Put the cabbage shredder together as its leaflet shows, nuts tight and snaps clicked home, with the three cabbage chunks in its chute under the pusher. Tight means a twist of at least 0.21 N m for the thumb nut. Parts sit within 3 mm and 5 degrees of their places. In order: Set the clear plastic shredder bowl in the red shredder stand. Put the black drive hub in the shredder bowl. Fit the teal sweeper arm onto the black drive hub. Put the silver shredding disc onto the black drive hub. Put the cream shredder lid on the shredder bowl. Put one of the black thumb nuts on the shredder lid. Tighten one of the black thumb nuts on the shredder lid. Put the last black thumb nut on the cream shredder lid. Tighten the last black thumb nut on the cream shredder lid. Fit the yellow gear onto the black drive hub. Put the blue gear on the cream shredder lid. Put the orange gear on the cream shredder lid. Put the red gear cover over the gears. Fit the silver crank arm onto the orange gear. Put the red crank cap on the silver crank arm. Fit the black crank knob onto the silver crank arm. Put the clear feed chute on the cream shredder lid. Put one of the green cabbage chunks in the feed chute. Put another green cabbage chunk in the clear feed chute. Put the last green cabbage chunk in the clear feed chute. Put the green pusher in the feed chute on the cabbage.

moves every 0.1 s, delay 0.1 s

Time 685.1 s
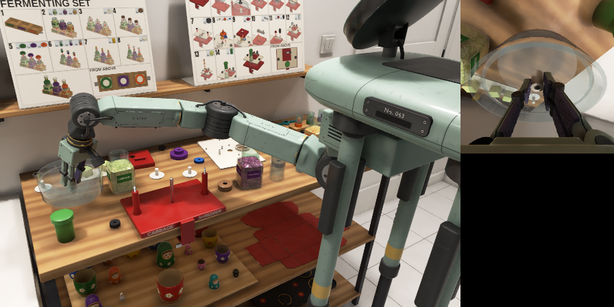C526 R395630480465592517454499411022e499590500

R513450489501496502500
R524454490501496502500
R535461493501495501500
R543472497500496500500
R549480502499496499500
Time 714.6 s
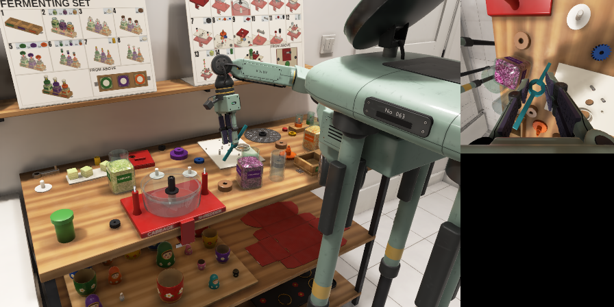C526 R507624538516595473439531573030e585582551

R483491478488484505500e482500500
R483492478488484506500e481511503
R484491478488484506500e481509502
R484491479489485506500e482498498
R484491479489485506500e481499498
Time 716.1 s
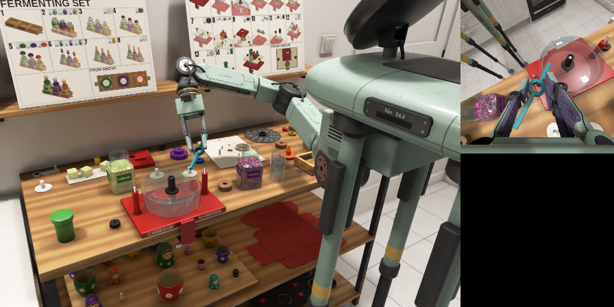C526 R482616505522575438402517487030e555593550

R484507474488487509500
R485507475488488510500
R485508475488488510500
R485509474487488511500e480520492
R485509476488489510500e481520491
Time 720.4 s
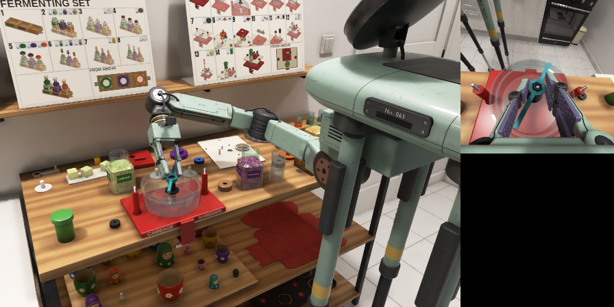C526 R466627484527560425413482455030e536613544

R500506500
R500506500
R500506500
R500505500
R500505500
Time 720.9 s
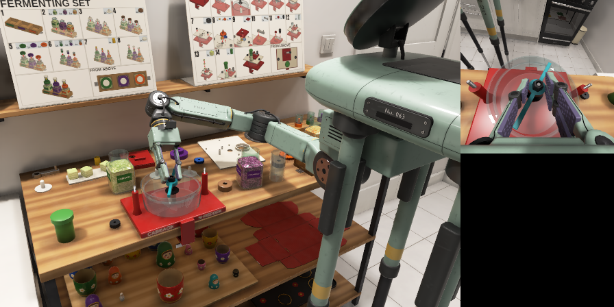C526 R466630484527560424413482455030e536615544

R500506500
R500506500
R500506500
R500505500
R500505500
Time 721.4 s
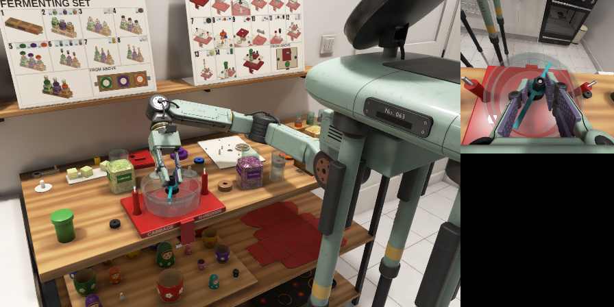C526 R465633484527560425413482455030e536617544

R500506500e502499501
R500505500
hold
hold
hold
R500500500500500500511
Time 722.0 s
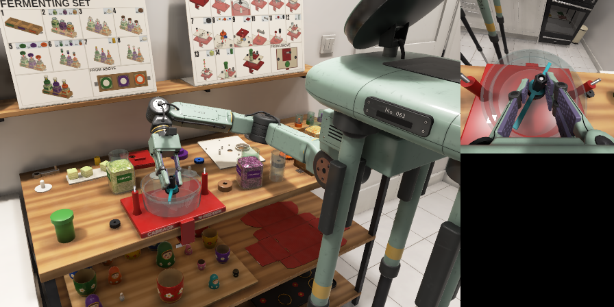C526 R466635484527560424413482455030e537617544

hold
hold
hold
hold
hold
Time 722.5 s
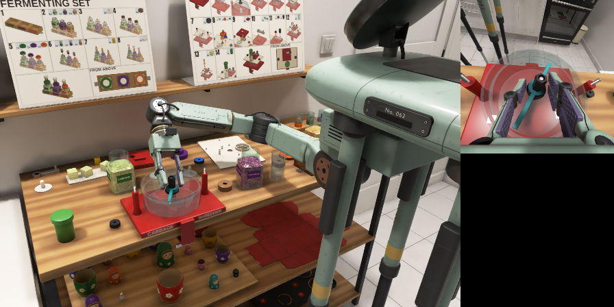C526 R466635484527560424413482455041e537617544

R497491508500500500505
R495482516
R499477526503502499500
R506478533507503498500
R516481542511505498500e522463512
R524486545513506497500e532452513
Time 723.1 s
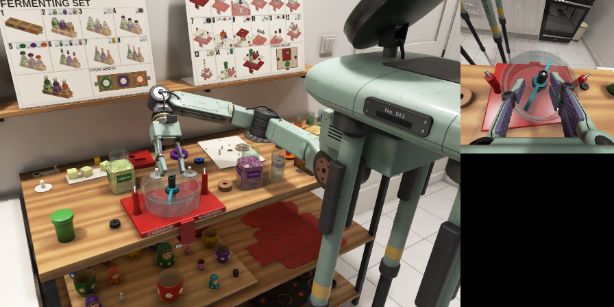C526 R466626496526564427411486456046e540606546

R529494547515507496500e538455512
R531500548516507496500e539467510
R531504548516508497500e540466507
R531506548516508497500e539469504
R531507548516508497500e537475502
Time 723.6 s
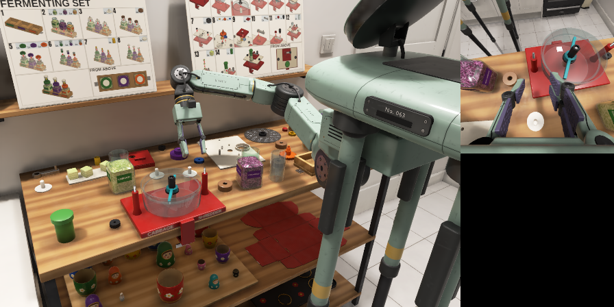C526 R481625518522578442406501466046e557590550

R531508549516509498500e536482502
R531508549516510499500e536485501
R531508549516510499500e535485499
R530508548515509499500
R529508547515509499500e530494499
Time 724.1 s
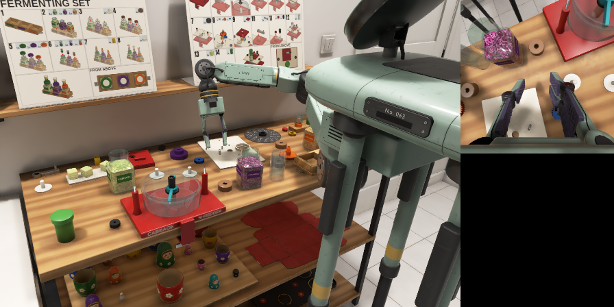C526 R497629542517591462402512484046e576580550

R529509549515510500500e531498499
R529508549515510501500e530498498
R529508549515510501500e529496496
R528509548514510501500e527495495
R528509549514511502500
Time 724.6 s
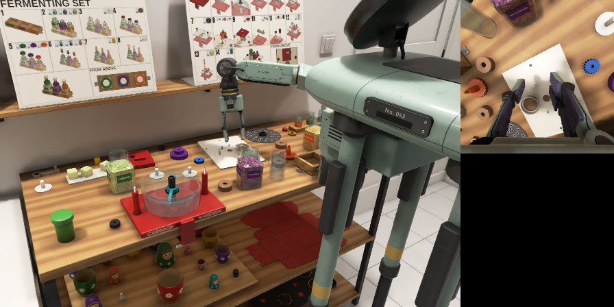C526 R513633567512598484401513505046e592578549

R529510550515511503500
R528509550515511503500
R528510550514510504500
R527510549514510504500e523516500
R527510549514510505500e522520501
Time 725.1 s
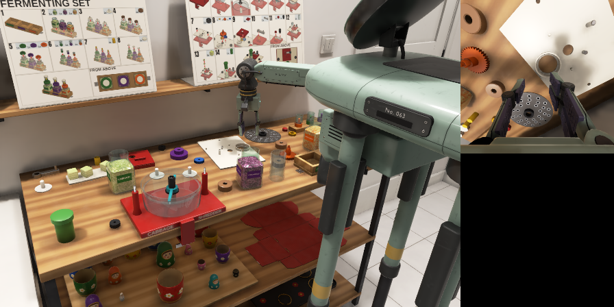C526 R528638592507600507404505527046e604578546

R525509550513510505500
R524509550513510505500
R520508546511509505500
R516507540509508504500
R508504523506504503500
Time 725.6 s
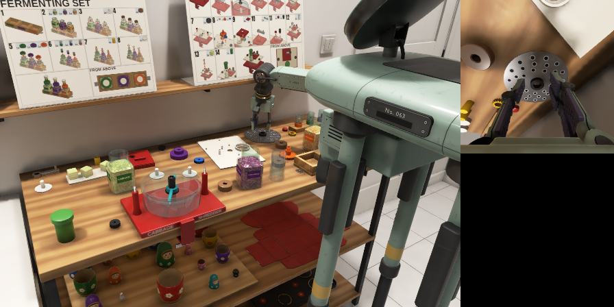C526 R543643619502596529411489544046e613586546

R503502509
hold
hold
hold
hold
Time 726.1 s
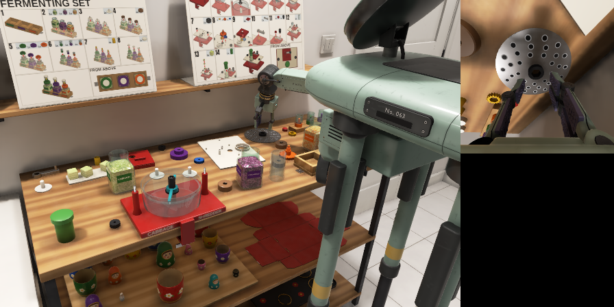C526 R544643623502595532412486545046e614587546

R499501500499493499500
R499502500499485498500
R500502500499482497500
R500502499499482497500
R500502499499481498500
R501503500500481498500
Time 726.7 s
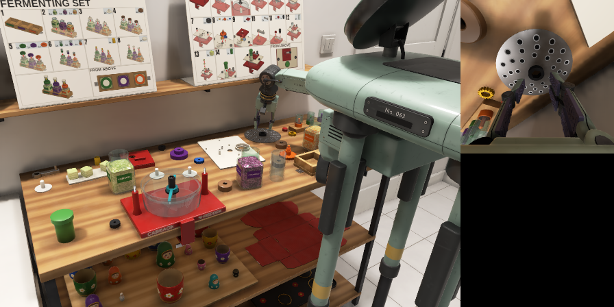C526 R544644623497595531403490521046e615588546

R501506501500483498500
R499509501500486498500
R499514502500492499500
R499517503
R499512503
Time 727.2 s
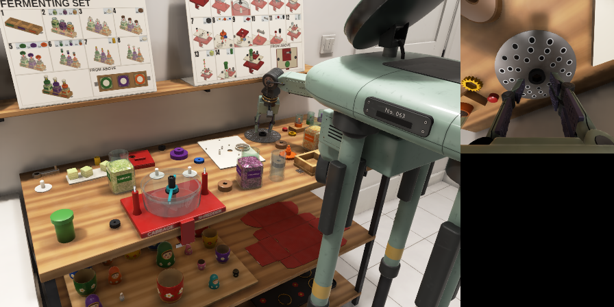C526 R544648623493595529400493498046e617591546

R499505501500500500500
hold
hold
R501499500500500500490
R501498500500500500490
R500498500500500500490
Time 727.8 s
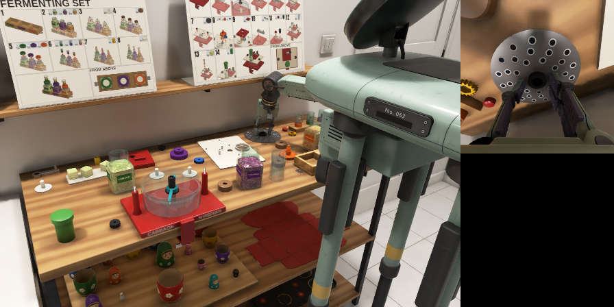C526 R544651624493595529400493498041e617593546

R499499500500500500460
hold
hold
hold
R501487498
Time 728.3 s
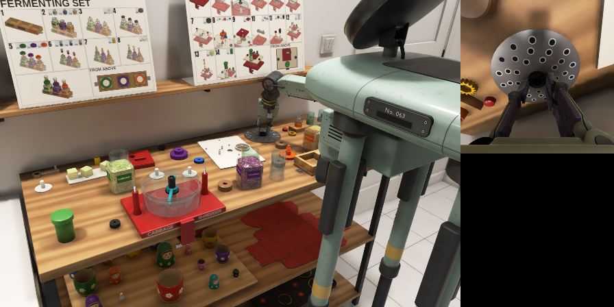C526 R544650624493595529400493497030e616593546

R500475493500499500500
R494469479499495499500
R487473465498491498500
R482476457498488498500
R479478451497486498500
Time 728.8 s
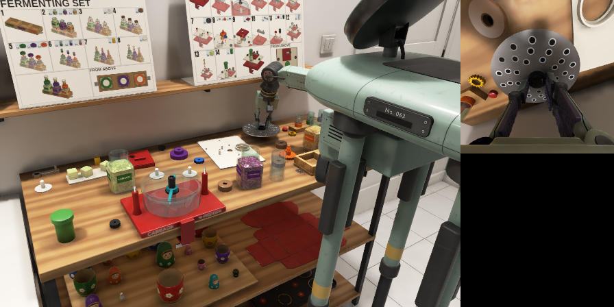C526 R539638612491596527401495487030e619585543

R477480448497485498500
R476483448497484498500
R475484449497484499500
R474484448497484499500
R474484448497485499500
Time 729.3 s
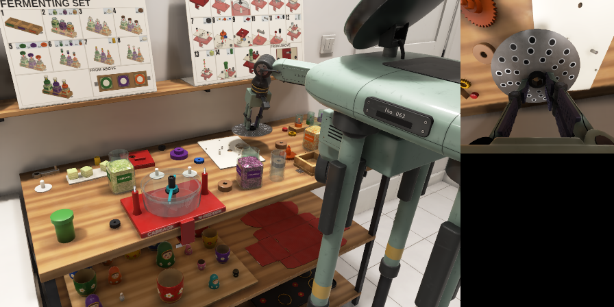C526 R528629588488597521407496463030e619580541

R474485448497484499500
R473485448497484499500e485508510
R473485449498484500500e481511512
R471486449498484500500e478504510
R472487450498484500500e476495506
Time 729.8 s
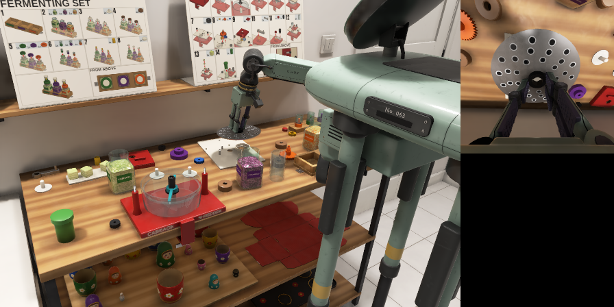C526 R514622562484598514421496439030e613580544

R471488448498483500500e473493505
R471490448498483501500e472494505
R471493448498483501500
R470495448499483502500
R470497448499483502500
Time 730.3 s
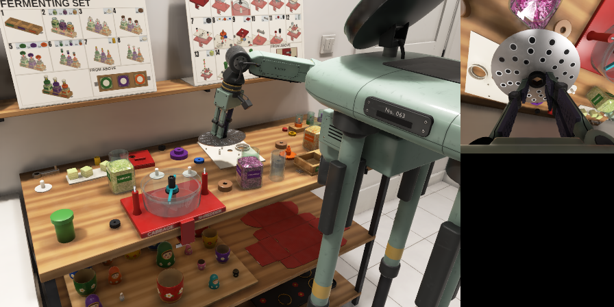C526 R498617536481598506442494419030e599577547

R471499450499483502500
R470500449500483502500e455511506
R470501449500483503500e453514505
R470501450500483503500
R469501449500482503500
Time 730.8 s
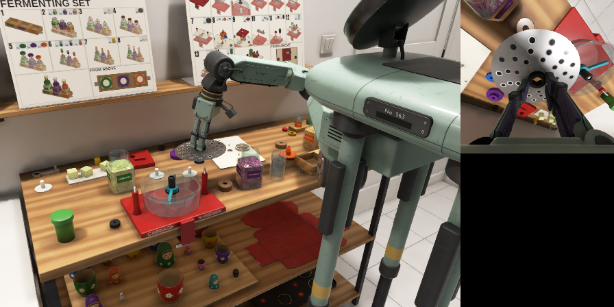C526 R480617508476597499473492404030e573579550

R470504450501482504500
R472507451501483504500
R476511455500484504500
R481513463500487504500
R490510479500493503500
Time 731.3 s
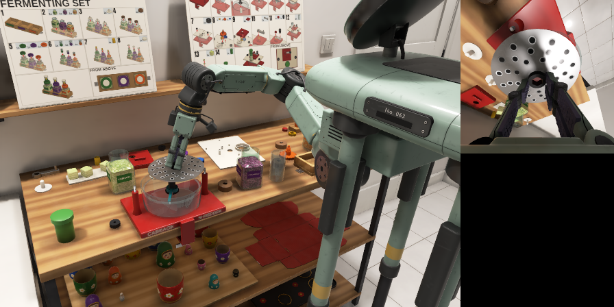C526 R467620486472596493500493400030e555579546

hold
R500500500
hold
R499500501500500499500
R498500500502500496500
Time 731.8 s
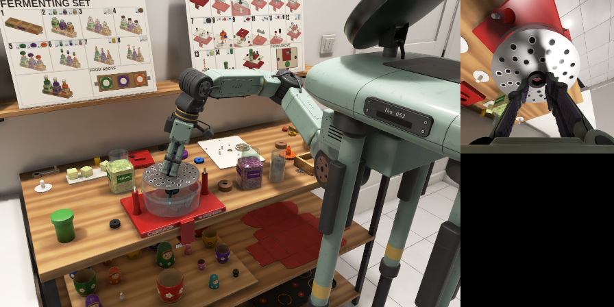C526 R466622482470595492504493400030e551581545

R497501498505500493500
R497501497506500491500e477494487
R497501498506500492500e475504489
R498501499504500494500
hold
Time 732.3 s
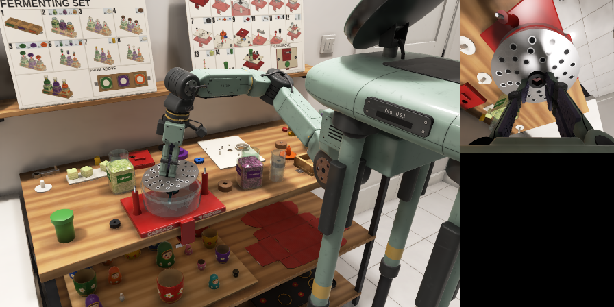C526 R464623482483599500503500400030e542579541

hold
hold
hold
R500501500
R500503500
R500504500
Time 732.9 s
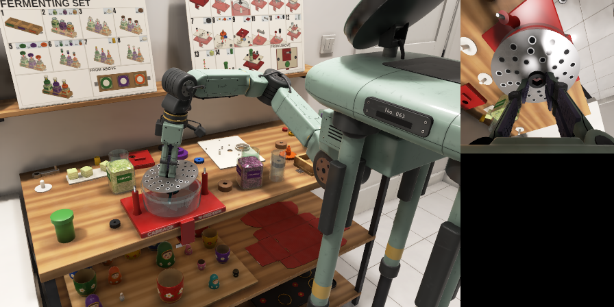C526 R464623482484599500503501400030e540580540

R501504500
R502503500
R503502501
R503502503499500501500
R503502504498500502500
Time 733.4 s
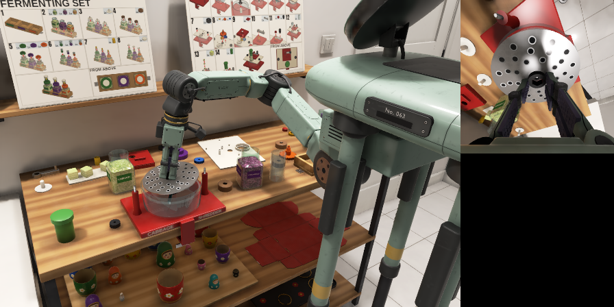C526 R464624482484599500503501400030e541580541

R502501503498500503500
R503500501498500503500
R503501501498500503500
R502502502497500504500
R501502502497500504500
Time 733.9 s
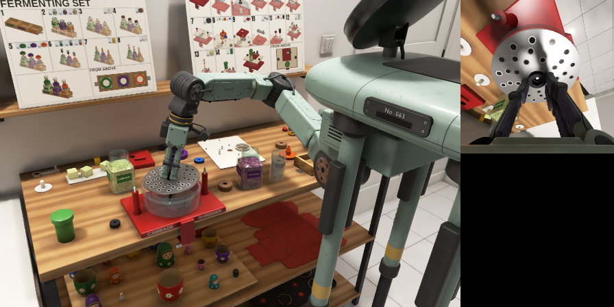C526 R465625482477597496504497400030e545583544

R500502501498500504500
R500503500498501503500
R500503500499502502500
R500504500499507501500
R500504500500513501500
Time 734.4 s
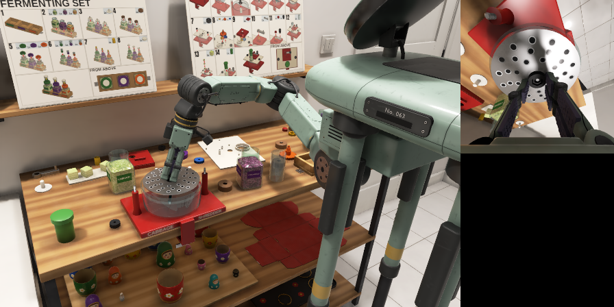C526 R465627482471595493502493400030e549586547

R500505500500517500500
R500505500500517500500
R500505500500517500500
R500505500500518500500
R500505500500518500500
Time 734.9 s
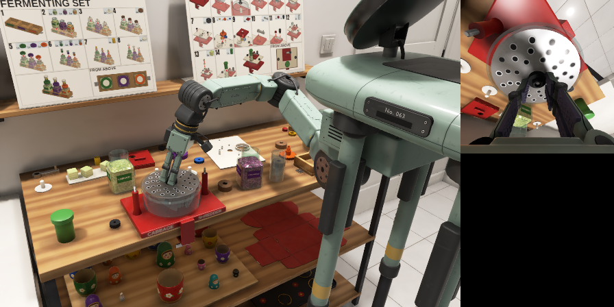C526 R465630482470595502473493404030e548581544

R500505500500518500500
R500505500500517500500e494494495
R500505500500518500500e489503496
R500503500500518500500e487509497
R500501500500517500500
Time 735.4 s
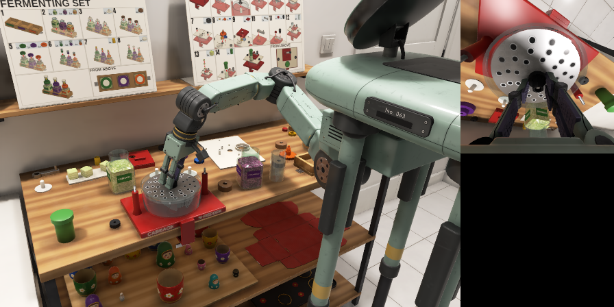C526 R465632482472595510446493416030e544579542

R500500500500517500500
R500500500500517500500
R500500500500517500500
R500500500500518500500
R500500500500518500500
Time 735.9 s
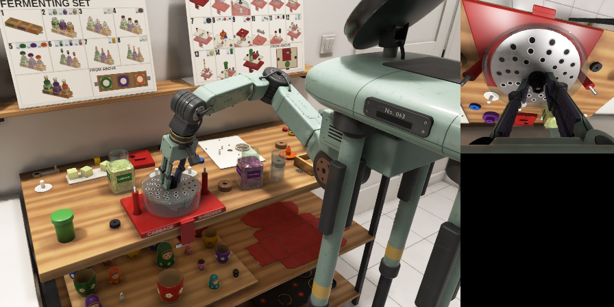C526 R466632482476595518423493437030e540577539

R500500500500516500500
R500500500500505500500
R500500500500494500500e501505503
R500500500500492501500
hold
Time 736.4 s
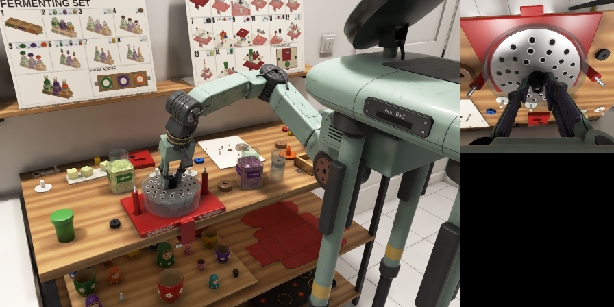C526 R466632482480595522414493450030e538576537

hold
hold
R500501500500500500510
hold
hold
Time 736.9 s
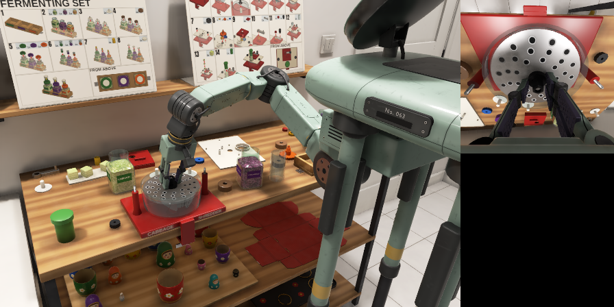C526 R466633482478595521416493447036e538576538

hold
hold
hold
R502488498500500500534
R504476497500501500500
R508473502499502500500
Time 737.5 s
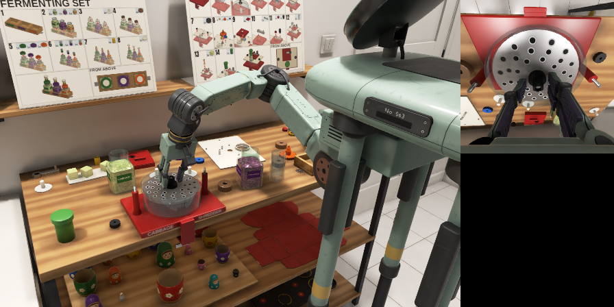C526 R466628482478595521415492447044e539574537

R512478512498504499500
R519485530497507499500
R524492544496511499500
R527498552495513499500
R526502552494513499500
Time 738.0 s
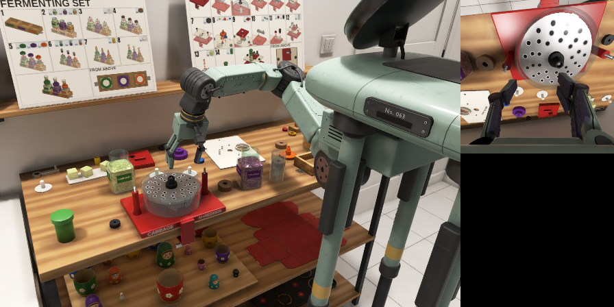C526 R475621495481596519410490458074e551573542

R526505552495513498500
R525506551495513498500
R525507552495513498500
R526509554495513498500
R525510552496512498500
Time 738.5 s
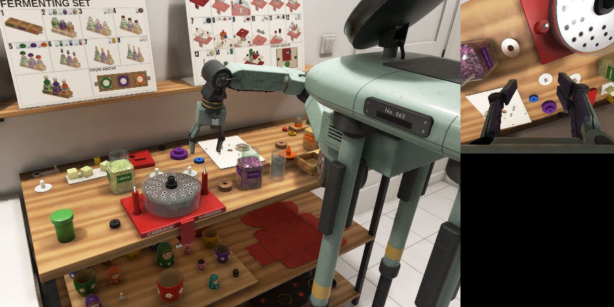C526 R489624521487598513402489481074e575582551

R525511552497513498500e536518505
R524512551497513498500
R523513552497513498500
R524514552496513498500
R523515551497512498500
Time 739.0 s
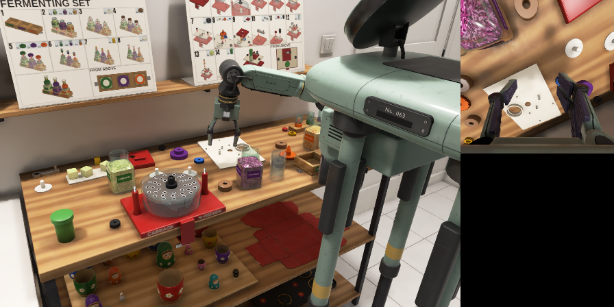C526 R504631551492599507401492507074e596592552

R522517551497512497500
R521518551497512497500
R521519551497513497500
R520518550498512497500
R518518546498511497500
